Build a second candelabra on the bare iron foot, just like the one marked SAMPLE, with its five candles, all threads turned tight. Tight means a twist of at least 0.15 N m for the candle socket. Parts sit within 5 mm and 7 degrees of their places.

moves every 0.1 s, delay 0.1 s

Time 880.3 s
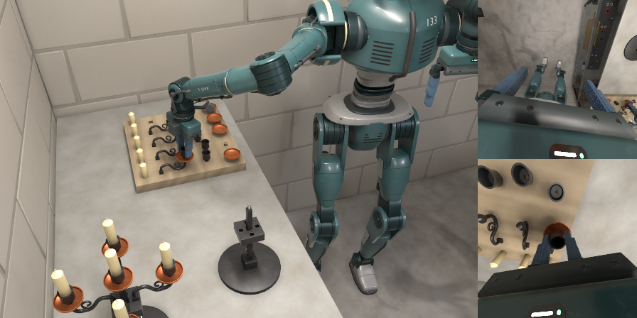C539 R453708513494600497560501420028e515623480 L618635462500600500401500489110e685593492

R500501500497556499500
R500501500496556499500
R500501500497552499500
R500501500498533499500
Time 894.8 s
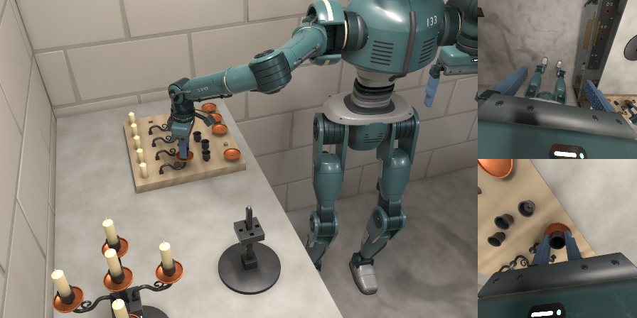C539 R453709513493600498479497402027e515622480 L618635462500600500401500489110e685593492

hold
hold
R500500500500500500500
R500500500500496500510
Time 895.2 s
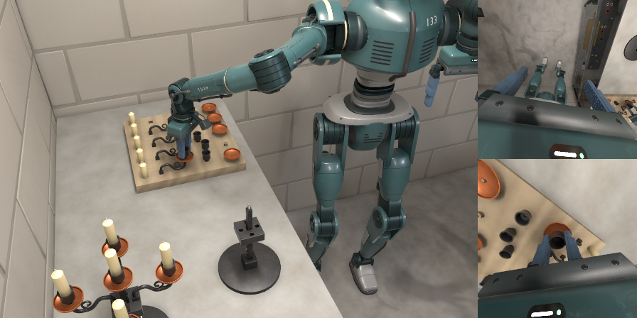C539 R453709513493600498462496408027e515622480 L618635462500600500401500489110e685593492

R500500500501476500500
R501500500502455501500
R501500500503447501500
R500500499504445501500e503504498
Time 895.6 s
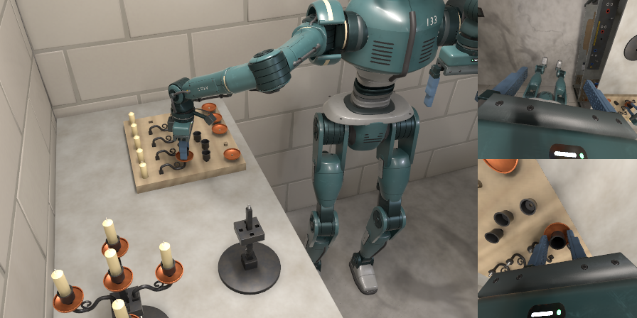C539 R453709513494600497507498400037e514622480 L618635462500600500401500489110e685593492

R500500500503444502500
R500500500503444502500
R500500500503444501500
R500500500504445501500
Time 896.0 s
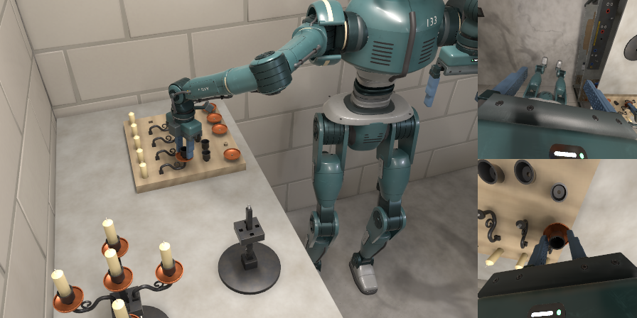C539 R453709513494600497579503439037e515623480 L618635462500600500401500489110e685593492

R500500500504444502500
R500500500503444502500
R500500500503444501500e501506499
R500500501503444501500
